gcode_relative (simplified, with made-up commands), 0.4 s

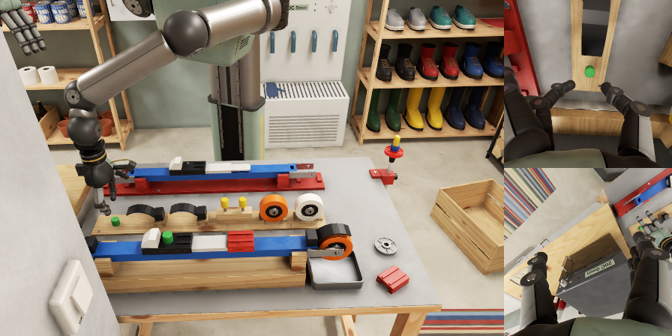R 504 -321 449, 0 0 -100, 0 100 0, 126, tips 0 -75 145, 23 74 147, 0 74 147, -23 74 147. L 608 4 86, -2 1 -100, 87 48 -1, 39, tips 0 29 144, 23 -102 129, 0 -28 146, -23 -102 129. Base. Camera 1117 718 768, -71 -38 -59, -46 89 -2

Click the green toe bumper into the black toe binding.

T1 G91 G1 X-0.4 Y0.7 Z0.4
T2 G91 G1 X0.5 Y0.6 Z-8.7 A0.0 B0.0 C0.0 S39.9
